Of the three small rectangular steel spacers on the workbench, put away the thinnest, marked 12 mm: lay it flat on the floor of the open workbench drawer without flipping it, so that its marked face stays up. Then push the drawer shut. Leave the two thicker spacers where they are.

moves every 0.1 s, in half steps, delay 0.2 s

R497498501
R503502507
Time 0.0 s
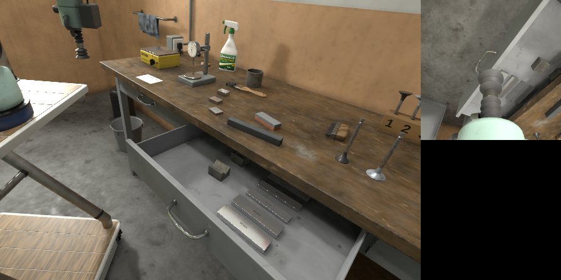C533 R440531361500600500502500600040e364429381

R509506515
R521512527500502500500
R530520538
R540530552500504500500
R549534564500506500500
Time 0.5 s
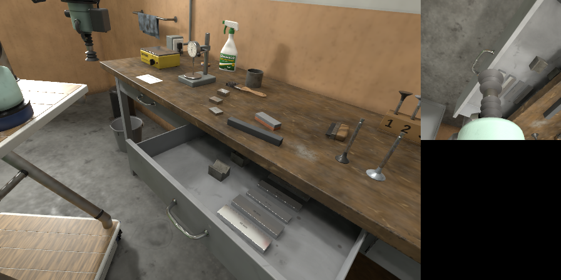C533 R444533365499600500503500600040e367429381

R555538570501504498500
R558540573501504498500
R558540573500506500500
R558540573
R558540573501504498500
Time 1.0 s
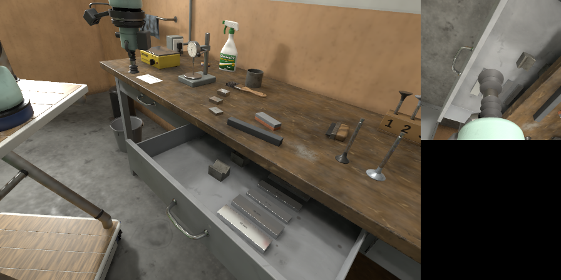C533 R459544383499600500507500600040e386432384

R558540573501506498500
R556540571
R556540571501504498500
R556538571501506498500
R558538573
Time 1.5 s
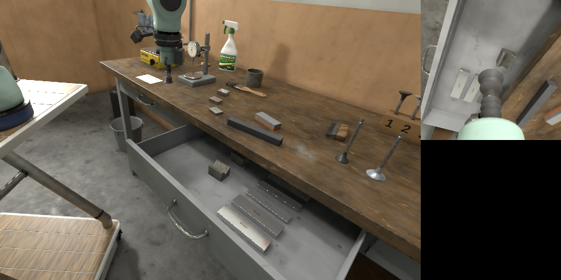C533 R475555403499600500511500599040e406440392

R558540573500504500500
R556540571501506498500
R556538571499506497500
R558538573
R556538571501504498500
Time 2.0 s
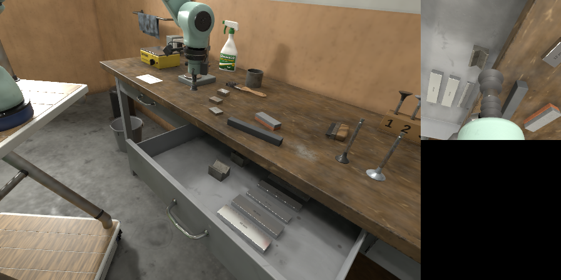C533 R492567423500600500517500599040e423452403

R556538569501506498500
R548534562
R540528552501502498500
R530520538501504498500
R521514527
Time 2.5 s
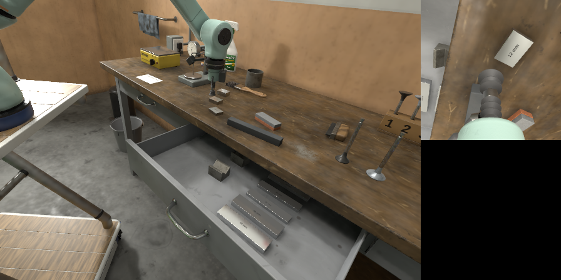C533 R507578442500600500520500598040e436469415

R510506514
R502500504
hold
hold
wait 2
R497496498
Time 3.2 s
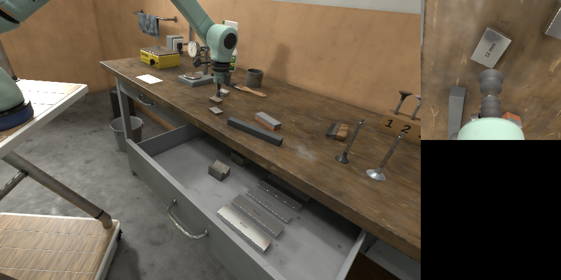C533 R512581447500600500522500598040e440476419

R497494498
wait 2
R498500499
R498512499
R497526501
R497542501
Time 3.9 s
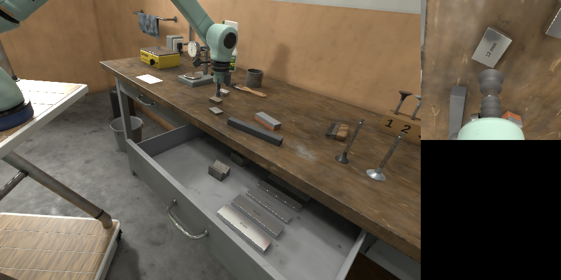C533 R511580447500600500522500598040e440476419

R497552501500500500460
R497546501
R498532499
R498522499
R498514499
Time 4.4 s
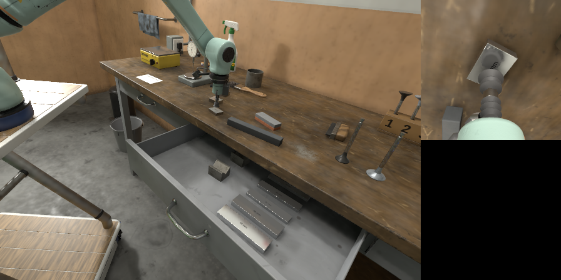C533 R511592447500600500522500598040e443482421

R498506499
hold
hold
R498492499
R498476499
